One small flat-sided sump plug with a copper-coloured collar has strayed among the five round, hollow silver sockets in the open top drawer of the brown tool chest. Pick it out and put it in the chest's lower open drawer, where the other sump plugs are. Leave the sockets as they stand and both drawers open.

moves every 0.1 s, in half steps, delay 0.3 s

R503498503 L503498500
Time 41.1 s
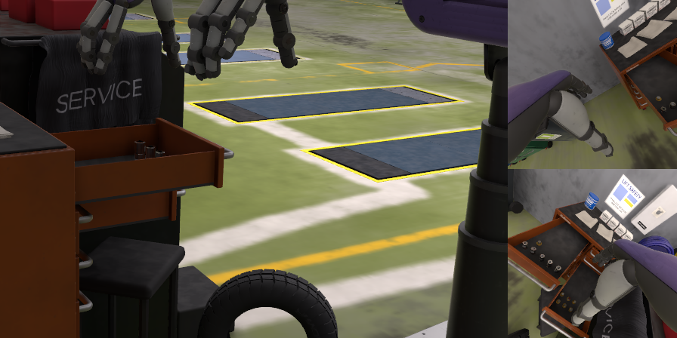C516 R441580725500600500422500437168t526482716i537682718m507683719r478684713l451681680e522473854 L501557609500600500578500563168t526518716i537318718m507317719r478316713l451319680e599492533

hold
Ri501500500m501500500r500482502l500496502
Ri503500500m502500500r501428488l503461511
Ri504500500m503500500r503397448l510407492
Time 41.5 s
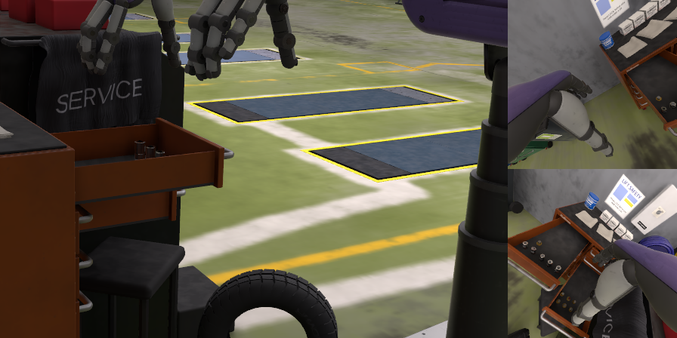C516 R441580725500600500422500437168t526482716i537682718m507683719r478684713l451681680e522472854 L502557609500600500578500563168t526518716i537318718m507317719r478316713l451319680e599492532

Rm503500500r504412407l513394444
Rr504459419l509431421
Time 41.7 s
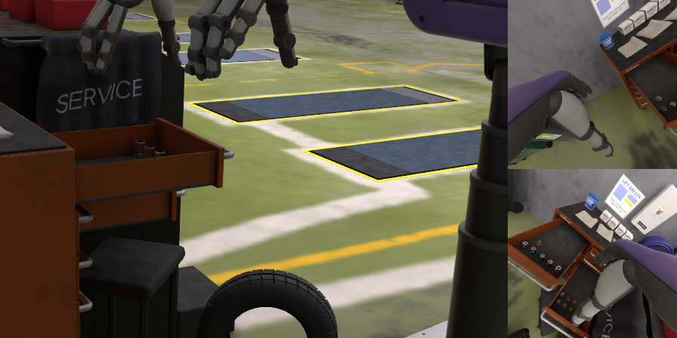C516 R441580725500600500422500437168t526482716i537682718m507683719r478673714l451678682e522472854 L502557609500600500578500563168t526518716i537318718m507317719r478316713l451319680e599492532

Rl503480437
Rl500500475
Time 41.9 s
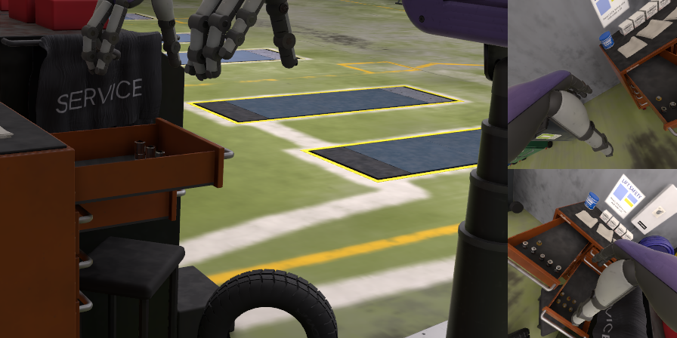C516 R441580725501600500422501437168t526482716i540682718m509683719r479591682l457610685e522473854 L502557609500600500578500563168t526518716i537318718m507317719r478316713l451319680e599492532

R501500501t500501500i501498501m500499500r500500496l501502490
R505504489t500509502i501488501m500491500l501501494
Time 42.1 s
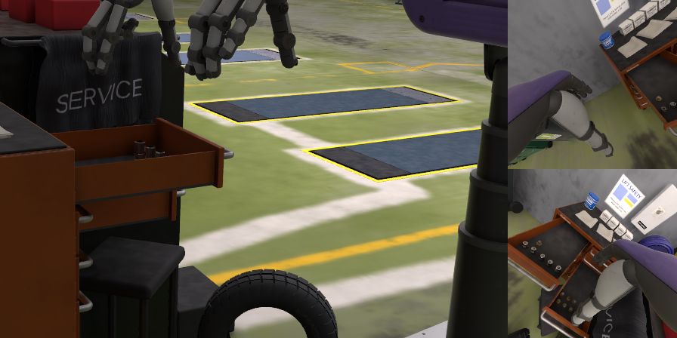C516 R441580725500600500422500437168t526481716i541682718m511683719r482570622l463565622e522472854 L502557609500600500578500563168t526518716i537318718m507317719r478316713l451319680e599492532

R510510469501502501500t500513502i500485501m500488500
R514518450504504501500t500514501m500488500
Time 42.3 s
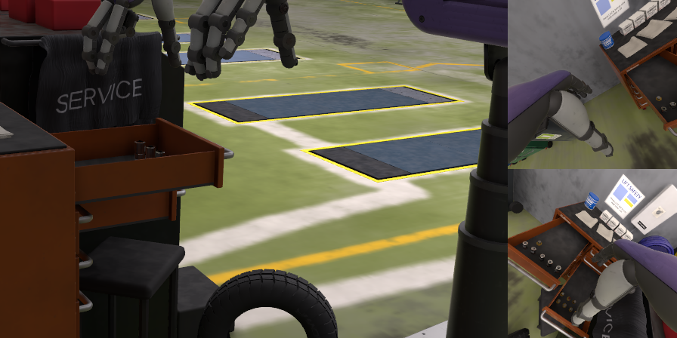C516 R441580725500600500422500437168t526481716i541682718m511683719r482570618l462567610e522472854 L502557609500600500578500563168t526518716i537318718m507317719r478316713l451319680e599492532

R515522437506504503500i500490499m500488500
R516524433507506504500i500489500m500488500
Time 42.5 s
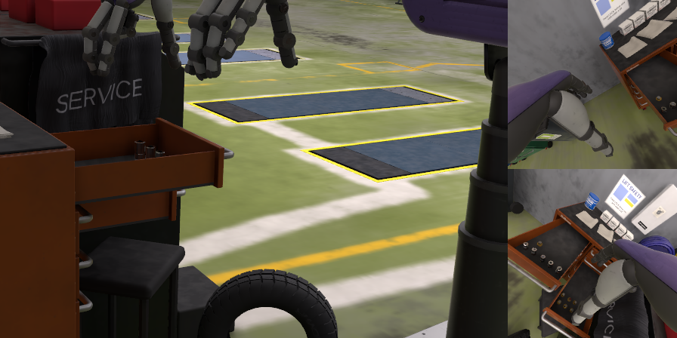C516 R441580723501600500422500438164t526485717i542674720m511678719r482570616l463568605e522473854 L502557609500600500578500563168t526518716i537318718m507317719r478316713l451319680e599492532

R516522436507506504500i500488500m500488500
R517520439507504504500t500502498i500487500m500488500
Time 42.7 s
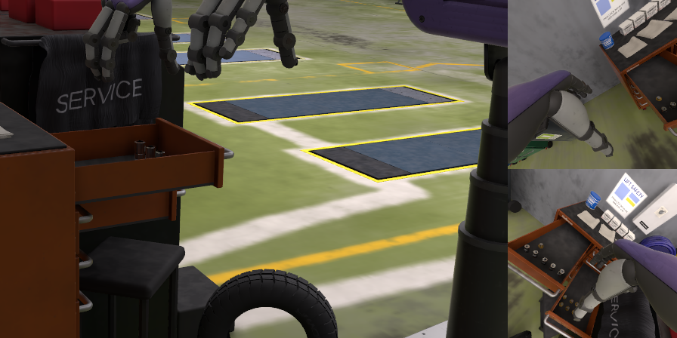C516 R443583717500600502420501439148t526494718i541667720m511670719r483570616l463568604e516479852 L502557609500600500578500563168t526518716i537318718m507317719r478316713l451319680e599492532

R517520439509504503500t500510500i500488500m500488500
R517522439509506503500t500512500i500488500m500488500
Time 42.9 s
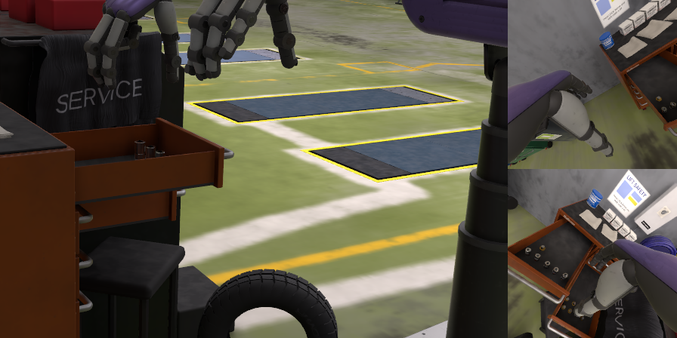C516 R444585709499600504419502442136t526498719i541659719m511662719r483570616l463568604e507490848 L501557609500600500578500563168t526518716i537318718m507317719r478316713l451319680e599492532

R515522440509506503500t500512500i500488500m500488500
R517520441509504503500t500511500i500488500m500488500
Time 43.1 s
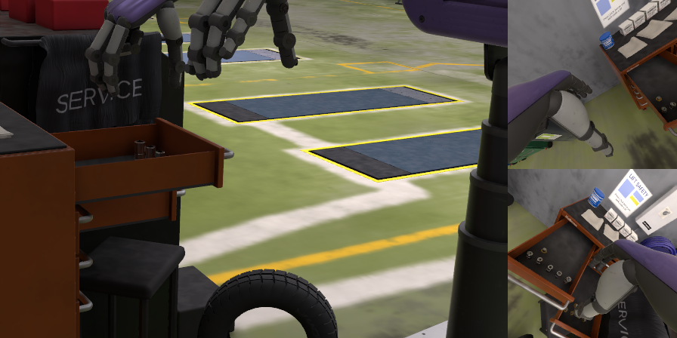C516 R446588703498600507417503444127t526499718i541651719m511655719r483570616l463568604e500502842 L502557609500600500578500563168t526518716i537318718m507317719r478316713l451319680e599492532

R517518444509504503500t500511500i500488500m500488500
R515518446509504503500t500511500i500488500m500488500e452590394
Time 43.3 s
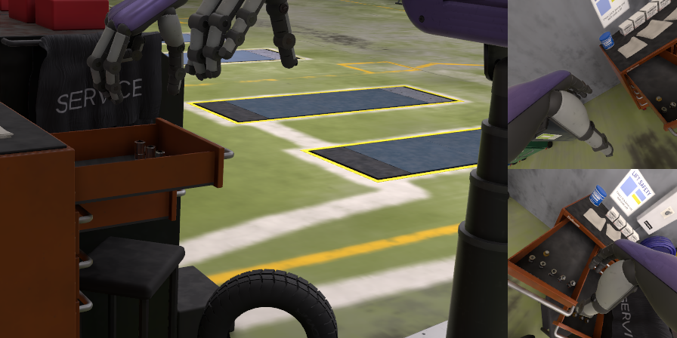C516 R447590697498599510415504447111t526508718i541644719m511647719r483570616l463568604e492516834 L501557609500600500578500563168t526518716i537318718m507317719r478316713l451319680e599492532

R513518446507504501500t500511500i500488500m500488500
R513518449506504503500t500511500i500488500m500488500
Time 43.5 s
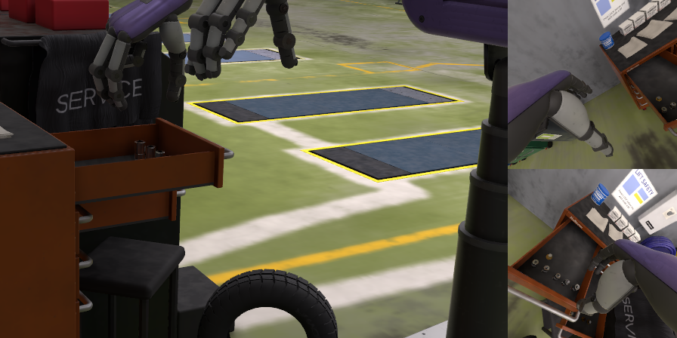C516 R449592691498599513414505449097t526514718i541636719m511639719r482570616l463568604e487527825 L501557609500600500578500563168t526518716i537318718m507317719r478316713l451319680e599492532

R513516452506504503500t500511500i500488500m500488500
R513516454506502503500t500511500i500488500m500488500
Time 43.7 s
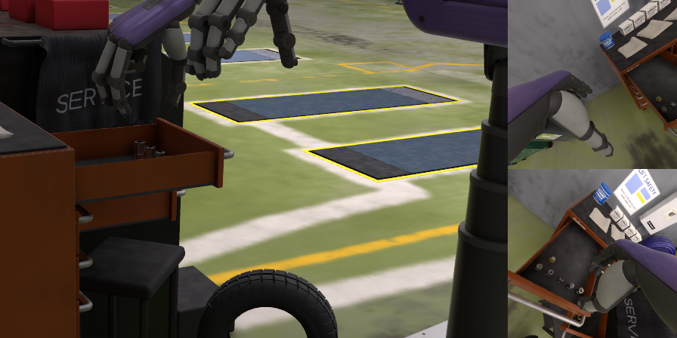C516 R450595685497599516413506451082t526521718i541628719m511632719r483570616l463568604e482536815 L501557609500600500578500563168t526518716i537318718m507317719r478316713l451319680e599492532

R513516457504502501500t500511500i500488500m501488500
R513516460503502503500t500512500i500495500m501488500
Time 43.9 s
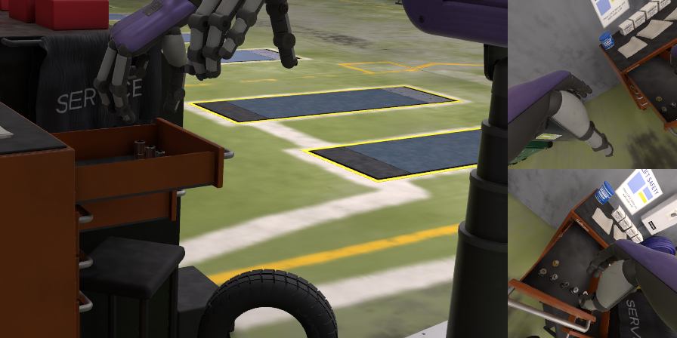C516 R451597679497598518412506453068t526528718i541620720m511624719r483570616l463568604e479542806 L501557609500600500578500563168t526518716i537318718m507317719r478316713l451319680e599492532

R510514463503502503500t500512500i500495500m500495500
R510514463501502501500t500512500m500495500
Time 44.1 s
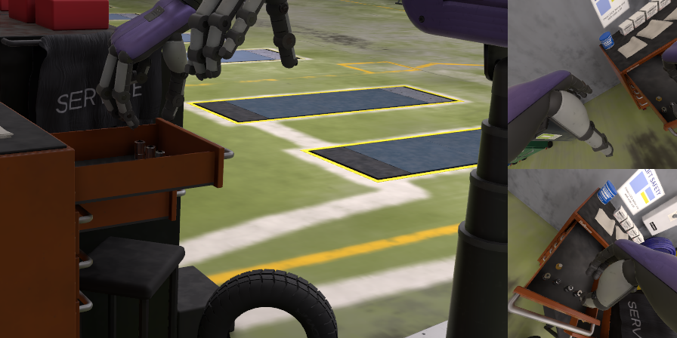C516 R452598674497598520411507455054t526534718i541613720m511616719r482570616l463568604e476547798 L501557609500600500578500563168t526518716i537318718m507317719r478316713l451319680e599492532

R510514466501502501500t500512500
R509516470t500503499i500498499m500498499
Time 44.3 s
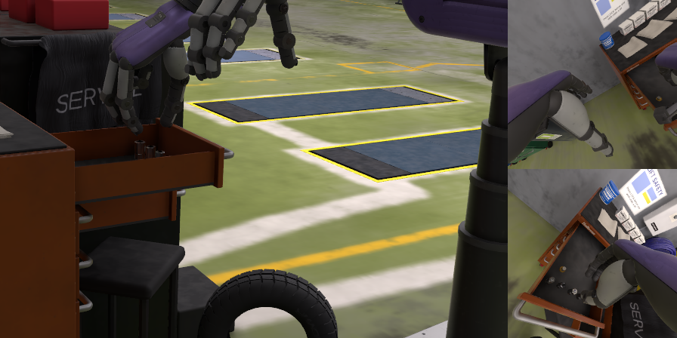C516 R453600670497598522410507456041t526542718i541609720m511609720r483570616l463568604e475551791 L501557609500600500578500563168t526518716i537318718m507317719r478316713l451319680e599492532

R509514473t501511497i499494498m499494498r500501497l500501497
R508514474t500505500i501500500m499500500r500501500l500501500
